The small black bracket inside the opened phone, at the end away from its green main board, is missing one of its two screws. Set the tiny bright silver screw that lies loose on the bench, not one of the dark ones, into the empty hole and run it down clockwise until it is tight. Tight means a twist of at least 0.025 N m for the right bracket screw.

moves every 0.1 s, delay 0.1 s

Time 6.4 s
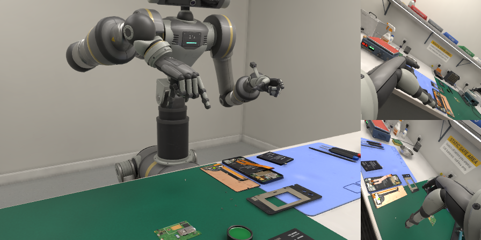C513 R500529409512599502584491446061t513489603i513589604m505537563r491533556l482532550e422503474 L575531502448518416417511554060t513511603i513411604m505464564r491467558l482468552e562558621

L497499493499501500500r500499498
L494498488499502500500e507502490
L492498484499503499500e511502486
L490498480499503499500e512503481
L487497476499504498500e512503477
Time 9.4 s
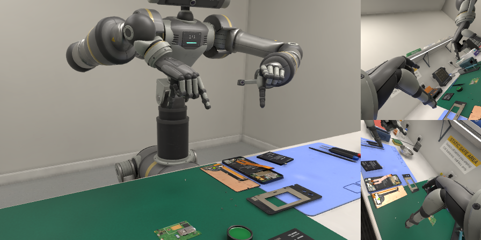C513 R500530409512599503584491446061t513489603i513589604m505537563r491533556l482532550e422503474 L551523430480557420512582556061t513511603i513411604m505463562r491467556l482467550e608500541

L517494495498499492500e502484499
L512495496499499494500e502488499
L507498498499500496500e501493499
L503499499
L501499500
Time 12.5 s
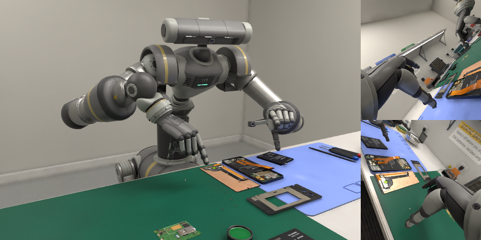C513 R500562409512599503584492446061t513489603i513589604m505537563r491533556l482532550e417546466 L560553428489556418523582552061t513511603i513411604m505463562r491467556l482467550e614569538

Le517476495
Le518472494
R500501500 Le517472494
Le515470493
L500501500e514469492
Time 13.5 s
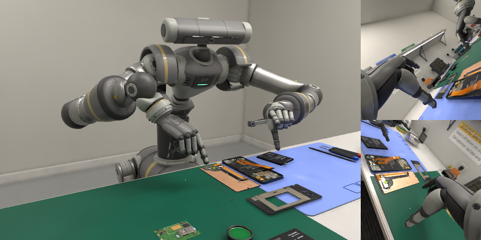C513 R500562409512599503584492446061t513489603i513589604m505537563r491533556l482532550e417546466 L560553428489555418523582552061t513511603i513411604m505463562r491467556l482467550e627541531

Le501462487
L499500500e498461486
Le497467488
L500501500501500500500
hold
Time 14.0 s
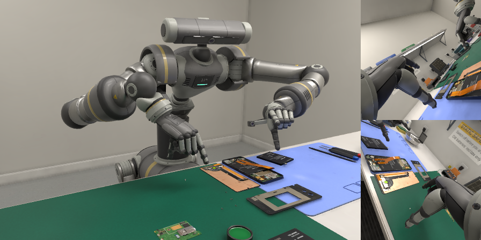C513 R500562409512599503584492446061t513489603i513589604m505537563r491533556l482532550e417546466 L560553428489555417523582552061t513511603i513411604m505463562r491467556l482467550e628521524

L500500500
hold
Rt500501500 Lt500499500
R500502500t500504501i500497501 L489501489t500496501i500504501
R500503500t500507501i500493501 L474502474t500493501i500507501e478502469
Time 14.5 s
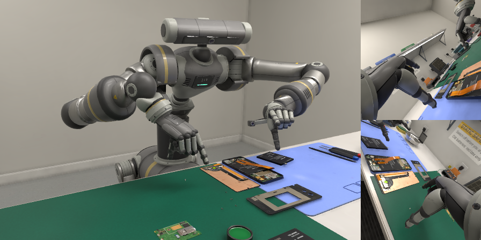C513 R500562409512599503584492446060t513490603i513589604m505537563r491533556l482532550e417546466 L560553428489556418523582553060t513510603i513411604m505463562r491467556l482467550e627520524

R499505499t500509498i500490497 L464503465t500491498i500509497e469502460
R499504500t500510494i500489493 L463502464t500490493i500510492e465503461
R500504501t500511489i500490489 L463502464t500489489i500510489e464504464
R500504500t500510488i500491489 L463501464t500490488i500509489e461505467
R499505500t500510492i500491493 L463503464t500490492i500509493e460506470
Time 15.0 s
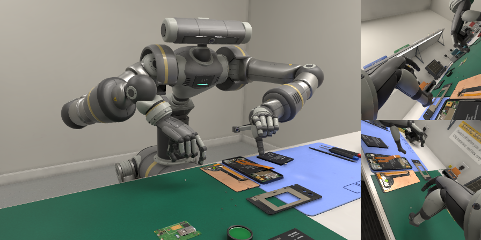C513 R500563409512599503584492446042t513502601i513575600m505537563r491533556l482532550e417546466 L545554413489556418523582553042t513498600i513425600m505463562r491467556l482467550e612522505

R499503500t501511496i501490497 L464503464t501489496i501510497e458507472
R499504500t501510498i501490499 L465506467t501490499i501511500e458509476
R500504500t501510499i501489500 L469509471t501490500i501511501e461515482
R500503500500499499500t501508500i501489500 L476511478t501492500i501511501e469522490
R500504500i500495500 L483512484501500501500i501505500e476525495
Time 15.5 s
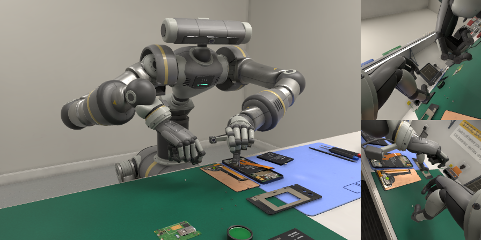C513 R500566409512599503584492446016t514519590i514558591m505537563r491533556l482532550e416547467 L523557393489556418523582553016t514481591i514442592m505463562r491467556l482467550e589527492

R500505500t500504500i500495500 L488511489t501496499i501505499e482521498
R499504500t500505500i500497500 L491510493t500495499e486517499
R499503500t500499498i501495498m500500499r500501499l501500499 L492508494t500502499i501506498r500500499l500500499e488514499
R499504500t500496500i500499500m499500500 L492508494t499505500i499500500e488513499
Rt500499500m500500501 L495506496t500501500i500500501
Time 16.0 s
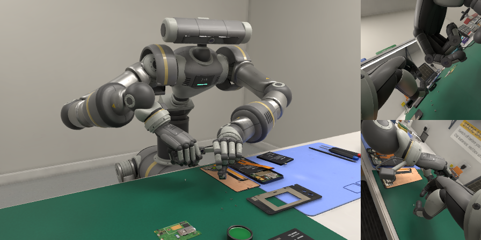C513 R499568409512599503584491447004t515527591i515550591m505537562r491533556l482532550e416547468 L516562387488557419523581554004t515474590i515450591m505463562r491467556l482467550e579537491

Rt500503501m500500501 Lt500497501l501500500
Rl500500501 L500500500t500496500
Rt500504498i501496498m500500499 L500501500t500496500
R500501500t501510494i502489494m500500498r500500498l500501499 Lt501494497i501506496m500500499
Rt500501500i500501500m500501500r500500501l500501500 Lt500501500i500500499
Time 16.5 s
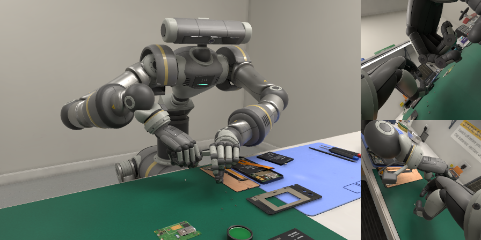C513 R499568409513599503584491447003t515527591i515550591m505536563r491534555l482532550e416547468 L515564386488557419523581554004t515473590i515450592m505463562r492467555l482467550e577539491

Ri499504502m500500501r500500501 Lt500500501m500500501
Rm500500501l500500501 Lm500500501
hold
Lt500499500
hold
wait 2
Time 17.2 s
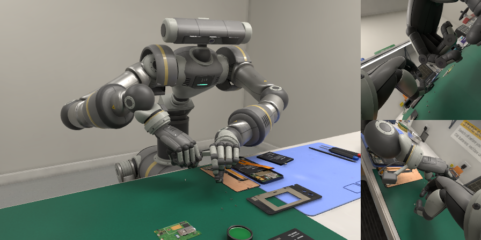C513 R499569410512599503584491447002t515529590i515550592m505536562r492534556l482533550e416547468 L515564386489557418523581553002t515471591i515450591m505463563r492467555l482467550e577539491

hold
R500507498
R499513496
R499514497
R500511499
R500506500
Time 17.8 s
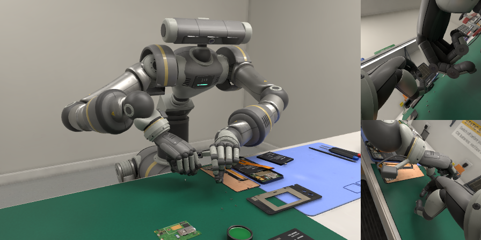C513 R499573408513599503584491447002t515529590i515550592m505536562r492534556l482533550e416549468 L515564386489557419523581554002t515471591i515450591m505463563r492467555l482467550e577539491

hold
hold
R500500500
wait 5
R500503500
R500506500
R500505500
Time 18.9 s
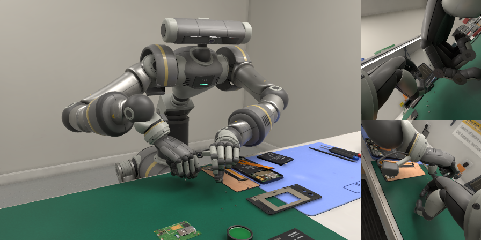C513 R499575408512599503584491447002t515529590i515550592m505536562r492534556l482533550e416550469 L515564386488557418523581553002t515471591i515450591m505463563r492467555l482467550e577539491

R500502500
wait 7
R500499500
R501498500
R501499500
R500502500
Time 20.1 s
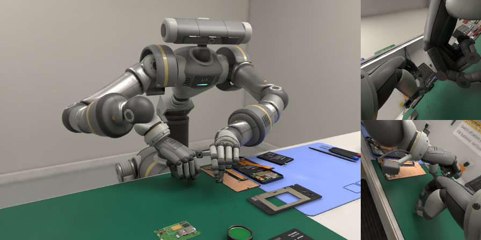C513 R499576408513599503584491447002t515528590i515550592m505536562r492534556l482533550e416550469 L515564386489557418523581553002t515471591i515450591m505463563r492467555l482467550e577539491

hold
hold
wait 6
Rt500504500i500497500
Rt500506500i501495500
hold
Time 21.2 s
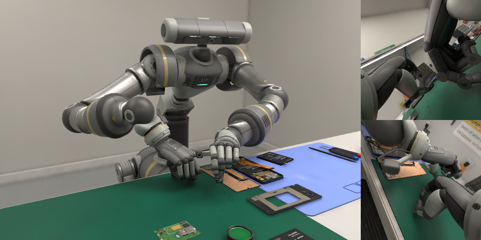C513 R499576408512599503584491447002t515529591i515550592m505536562r492534556l482533550e416550469 L515564386488557418523581553002t515471591i515450591m505463563r492467555l482467550e577539491

Rt500504500i501495500
Rt500503500i500496500
Rt500499499i500499499r500500499
Rt500499499m500500499l500500499
hold
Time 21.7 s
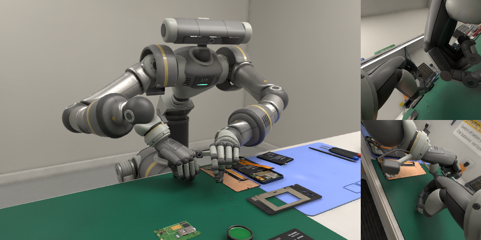C513 R499576408513599503584491447000t514534591i516545592m505536562r492534556l482533550e416550469 L515564386488557418523581553002t515471591i515450591m505463563r492467555l482467550e577539491

Rt500501500i500499500r500500499
Rm500500499
hold
hold
hold
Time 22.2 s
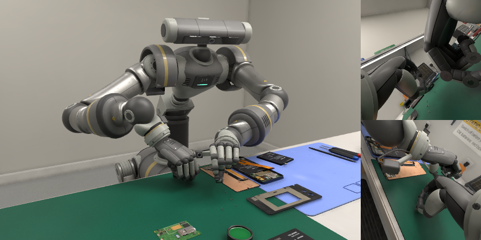C513 R499576408512599503584491447000t514534590i516544592m505536561r492534554l482533549e416550469 L515564386488557418523581553002t515471591i515450591m505463563r492467555l482467550e577539491

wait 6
R500499500
R500498500
R500497500
R500496500
R500494500
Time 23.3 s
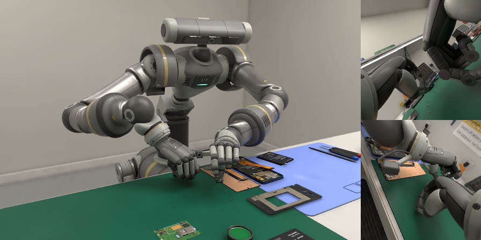C513 R499575408513599503584491447000t514534590i516544592m505536561r492534554l482533549e416550469 L515564386488557418523581553002t515471591i515450591m505463563r492467555l482467550e577539491

R500493500
hold
hold
hold
hold
hold
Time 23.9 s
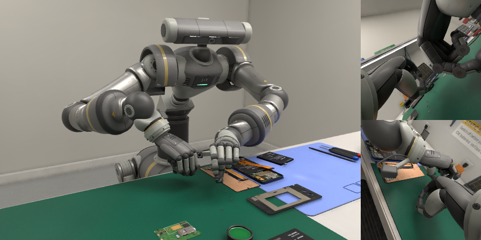C513 R499573408512599503584491447000t514534590i516544592m505536561r492534554l482533549e416549468 L515564386488557419523581553002t515471591i515450591m505463563r492467555l482467550e577539491

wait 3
R500498500 L509490508500499500500e516501505
R500495500 L519480517500498500500e531503511
R503487502 L526479522501496500500e535502515
R506481505500498500500 L526485524502493499500e531498514
R512482510500494500500 L527493525502490499500e528496512
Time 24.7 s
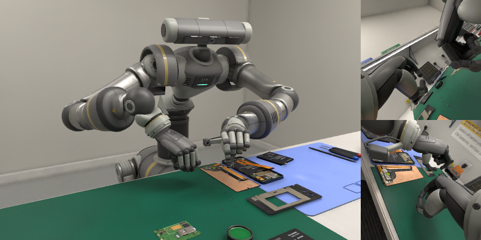C513 R500569409513599503584491447000t514534590i516544592m505536561r492534554l482533549e416548468 L523557393492558419520581555002t515471591i515450591m505463563r492467555l482467550e588540494

R518488515500491501500 L528500526503488499500e524498512
R521494517500489500500 L528503526503487499500e521500512
R521497519500488500500 L528502526503486499500e518501512
R521500519500487500500 L528503526503486499500e516502512
R522501519500487500500 L528503525503487500500e515502511
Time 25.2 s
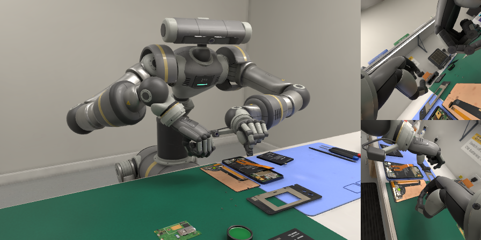C513 R510565417511599505593491464000t514534590i516544592m505536561r492534554l482533549e422550464 L539557407512562422508577563002t515471591i515450591m505463563r492467555l482467550e600539501

R522501519500488500500 L527503525503487500500e514502511
R522501519500488500500 L527503525504486499500e512503511
R522501519500488500500 L525504523503488499500e510504510
R522501519500488500500 L521508519503490499500e508505509
R521503518501489500500 L515510513502492499500e505505506
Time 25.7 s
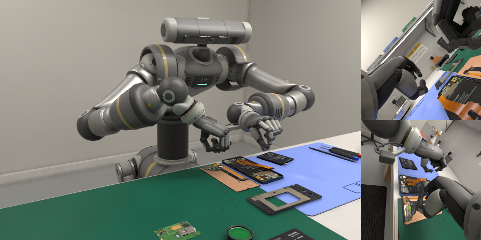C513 R522565428510599507599491486000t514534590i516544592m505536561r492534554l482533549e430554460 L554559420530566431494574567002t515471591i515450591m505463563r492467555l482467550e608541507

R520502516501491500500 L509510508501495500500
R516503512500493500500 L504511504
R513504509500496500500 L502512501
R511505507500498499500 L500508500
R509505506
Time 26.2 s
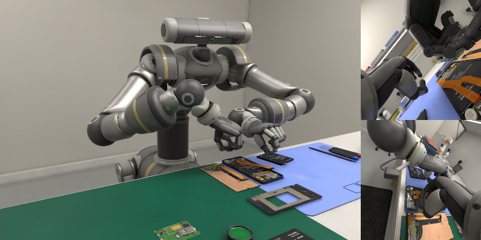C513 R530567434508599509600492499000t514534590i516544592m505536561r492534554l482533549e439557457 L558565424534567434490573568002t515471591i515450591m505463563r492467555l482467550e609544509

R505503503500500500500
R502501501
hold
hold
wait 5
R501506499
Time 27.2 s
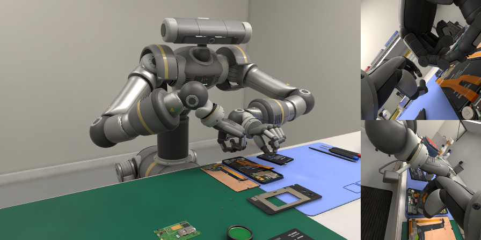C513 R533568436509599509600491499000t514534590i516544592m505536561r492534554l482533549e440558457 L558565424534567434490573568002t515471591i515450591m505463563r492467555l482467550e609545510

R502511498
R502512499
R501508499
R500506500
R500504500
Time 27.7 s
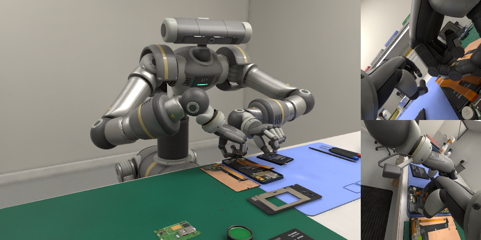C513 R534572435509599509600491499000t514534590i516544592m505536561r492534554l482533549e440560458 L558565424534567434490573568002t515471591i515450591m505463563r492467555l482467550e609545510

hold
hold
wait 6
R500502500
R500504501
hold
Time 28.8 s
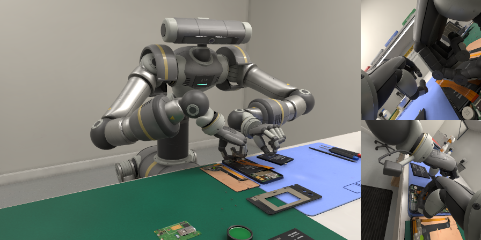C513 R534574435509599509600491499000t514534590i516544592m505536561r492534554l482533549e440560459 L558565424534567434490573568002t515471591i515450591m505463563r492467555l482467550e609545510

R500501500
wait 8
R500501500
hold
hold
hold
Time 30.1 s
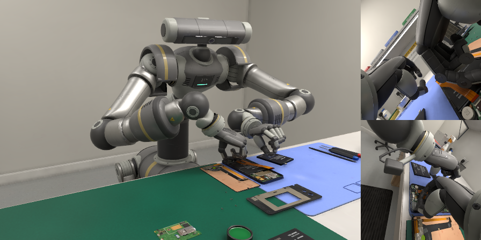C513 R534575435509599509600491499000t514534590i516544592m505536561r492534554l482533549e440561459 L558565424534567434490573568002t515471591i515450591m505463563r492467555l482467550e609545510

hold
hold
hold
R500501500
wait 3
R500501500
hold
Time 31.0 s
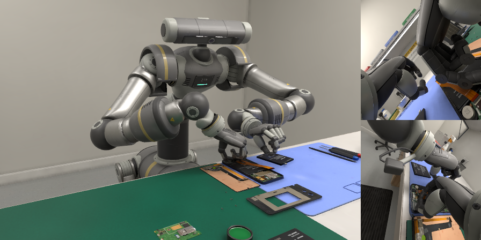C513 R534575435509599509600491499000t514534590i516544592m505536561r492534554l482533549e440561459 L558565424534567434490573568002t515471591i515450591m505463563r492467555l482467550e609545510

hold
hold
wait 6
Rt500499500i500501500
hold
Rt500498500i500502500
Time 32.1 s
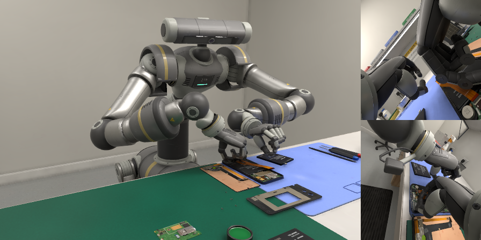C513 R534575435509599509600491499000t514534590i516544592m505536561r492534554l482533549e440561459 L558565424534567434490573568002t515471591i515450591m505463563r492467555l482467550e609545510

Rt500498500i500502500
Rt500497500i499503500
hold
Rt500497501
hold
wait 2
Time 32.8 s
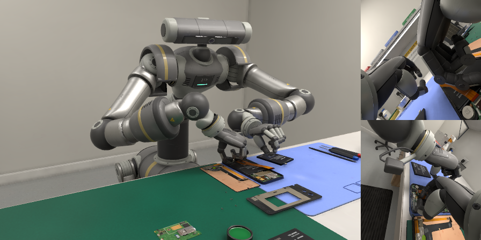C513 R534575435509599509600491499000t514531590i515548591m505536561r492534554l482533549e440561459 L558565424534567434490573568002t515471591i515450591m505463563r492467555l482467550e609545510

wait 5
R499499500
R499496500
R500492500
R500489500t500501500m500500501r500500501
R500486500l500500501
R500486499
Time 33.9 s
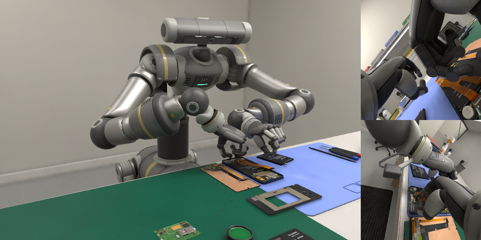C513 R533571435509599509600491499000t514530591i515548591m505536561r492534555l482533549e440560458 L558565424534567434490573568002t515471591i515450591m505463563r492467555l482467550e609545510

R500491500m500500501
R500497500l501500500
hold
hold
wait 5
R504506499
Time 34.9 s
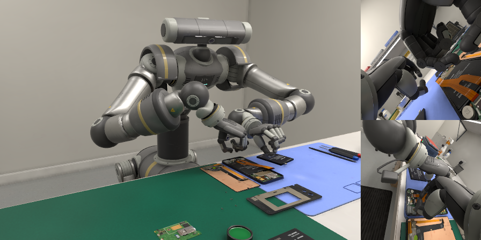C513 R533568435509599509600491499000t514531591i515548591m505536562r492534555l482533550e441559457 L558565424534567434490573568002t515471591i515450591m505463563r492467555l482467550e609545510

R508512499
R506512499
R502509500
R500505500
R500504500
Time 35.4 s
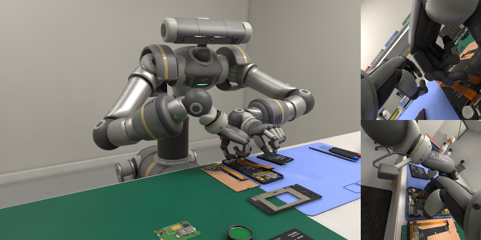C513 R535573435509599509600491499000t514531591i515548591m505536562r492534555l482533550e442561458 L558565424534567434490573568002t515471591i515450591m505463563r492467555l482467550e609545510

hold
R500501500
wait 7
R500501500
hold
R500502500
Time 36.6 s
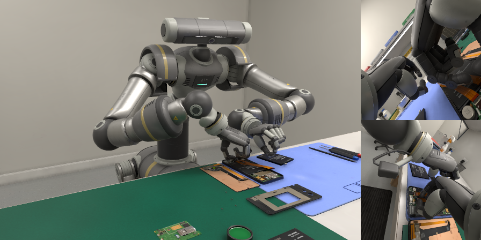C513 R535574435509599509600491499000t514531591i515548591m505536562r492534555l482533550e442561458 L558565424534567434490573568002t515471591i515450591m505463563r492467555l482467550e609545510

hold
R500501500
R500501500
hold
hold
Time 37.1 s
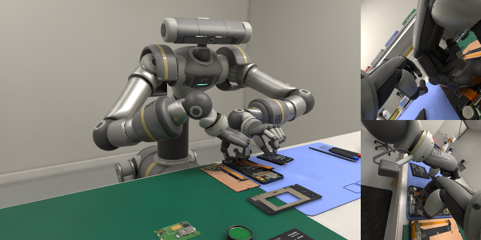C513 R536574435509599509600491499000t514531590i515548591m505536562r492534555l482533550e442561458 L558565424534567434490573568002t515471591i515450591m505463563r492467555l482467550e609545510

hold
hold
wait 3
R500498500
R500495500
R500491500
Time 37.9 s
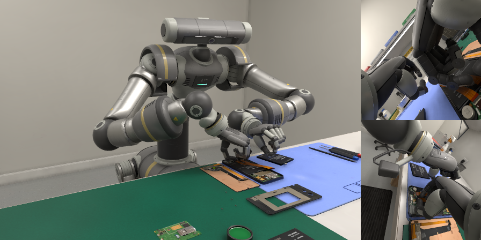C513 R535574435509599509600491499000t514531590i515548591m505536562r492534555l482533550e442561458 L558565424534567434490573568002t515471591i515450591m505463563r492467555l482467550e609545510

R500490500
R500493500
hold
hold
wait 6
R500497500 L500496500e498507503
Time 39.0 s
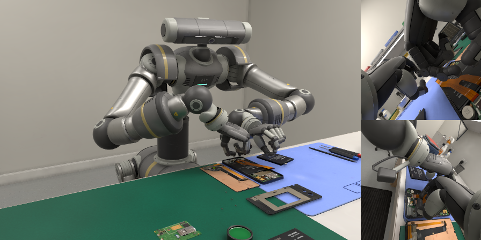C513 R535571435509599509600491499000t514531590i515548591m505536562r492534555l482533550e443560457 L558565424534567434490573568002t515471591i515450591m505463563r492467555l482467550e609545510

R500488500499500499500e501492502 L499487500499500499500e491523515
R500478500e502482506 L499478501e481531526
R499471501498500499500e503476508 L500470502498500499500e473526530
R499469501e505474508 L500468501e467519528
R500474501e505475509 L501475500e468510524
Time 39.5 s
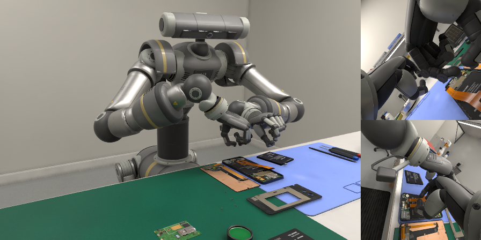C513 R535561435510599507599490500000t514531590i515548591m505536562r492534555l482533550e443553459 L558555424535565433491574567002t515471591i515450591m505463563r492467555l482467550e602555518

R500479500e504476510 L501480500e471501521
R500482500e504477511 L500482501e472496519
R500483500e505477512 L500484500e469495518
R500486500501500501500e505478513 L500487499501499500500e464496519
R501492500e506480514 L500494500502500501500e461496519
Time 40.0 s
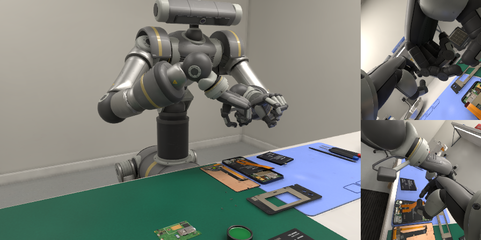C513 R535550435510599507599490500000t514531590i515548591m505536562r492534555l482533550e446540464 L558544424535565433491574566002t515471591i515450591m505463563r492467555l482467550e586555530

R501501499502500501500e505491511 L500503500e464505516
R500506499e503500505 L501506499e477509509
L501505498501499500500
hold
L499495501499500500500
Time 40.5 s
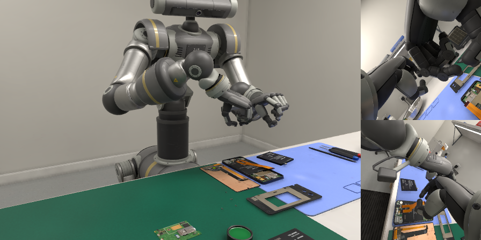C513 R536549435509599510600491499000t514531590i515548591m505536562r492534555l482533550e448536469 L558544423535567435490572569002t515471591i515450591m505463563r492467555l482467550e572557537

hold
Lt500502502i499497504m500500502
Lt500510509i498487512m499498515
Lt500524514i500473514m498481534
Lt499532511i503467509m497457539
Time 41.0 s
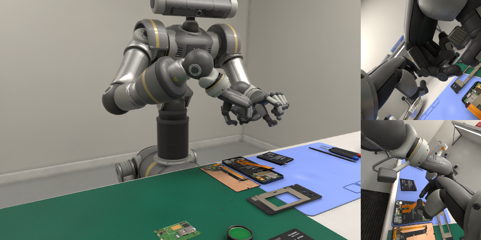C513 R535548435509599509600491499000t514531590i515548591m505536562r492534555l482533550e448535468 L558543423535567434490572568006t515474594i514446596m505464567r492467555l482467550e572557537

Lt499527505i506475502m499450527
Lt498517499i505489499m502468509
Lt499508498i503496499m503483500
Li501498499
hold
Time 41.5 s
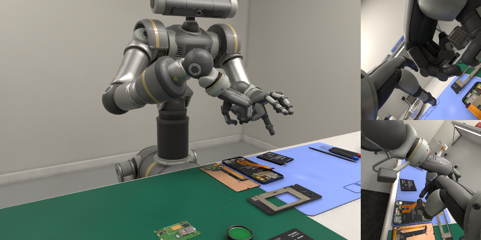C513 R535548435509599509600491499000t514531590i515548591m505536562r492534555l482533550e448535468 L558543424535567434490573568081t513508604i520412605m505415605r492467555l482467550e572557536

Lm500498500
hold
L500500499501500501500
L499502497502501503500e506495496
L498504494503502505500e511490493
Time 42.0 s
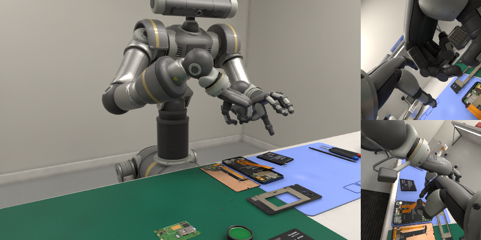C513 R535548435509599509600491499000t514531590i515548591m505536562r492534555l482533550e448535468 L558543423534568435489572569081t513510603i520414605m506410605r492467555l482467550e572557536

L500506492505501507500e514486490
L501506491506501509500e516482488
L504508491508500511500e519477486
L509510491510498512500e522473485
L515510492512496513500e524468484
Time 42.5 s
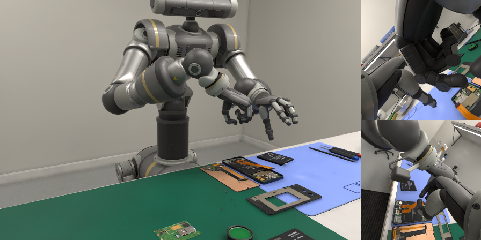C513 R535548435509599509600491499000t514531590i515548591m505536562r492534555l482533550e448535468 L558547419522579443479561576081t513510603i520414605m505410605r492467555l482467550e580548531

L522509494513493514500e525464485
L529508498514488515500e524460487
L533512504515483516500e522459488
L536518510517478517500e519460490
L538524517518472518500e515463491
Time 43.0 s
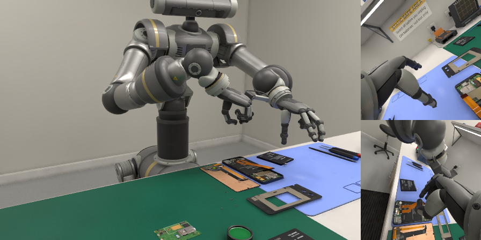C513 R535548435509599509600491499000t514531590i515548591m505536562r492534555l482533550e448535468 L572554419507595469448530580081t513510603i520414605m505410605r492467555l482467550e592529523

L541525525517465516500e511465493
L545521531515460513500e509467494
L549513534512457509500e508468495
L549505535510457506500e506470496
L547497534508458503500e505471498
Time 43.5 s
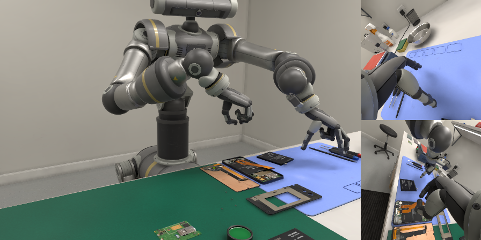C513 R535548435509599509600491500000t514531590i515548591m505536562r492534555l482533550e448535468 L596565435495600495404496529081t513510603i520414605m505410605r492467555l482467550e598511520

L544490533505460500500e504474498
L539486530504464498500e504477500
L533484527503468498500e503480500
L525485522502474497500e502484501
L519487517501480497500e501487501
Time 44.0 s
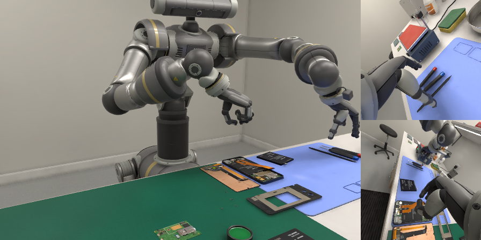C513 R535548435509599509600491499000t514531590i515548591m505536562r492534555l482533550e448535468 L618558451497600500408497462081t513510603i520414605m505410605r492467555l482467550e601497519

L513491512500486498500e500491501
L507494506500492499500e500495500
L502498502
hold
hold
